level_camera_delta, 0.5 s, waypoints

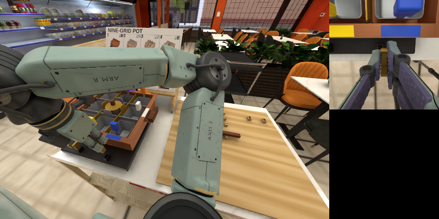R -208 301 191, 7 97 22, 97 -1 -26, 7. Base. Camera 1343, 0 65 76, 100 0 0

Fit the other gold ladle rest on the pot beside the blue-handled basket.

R492532504499499501493 B500500500
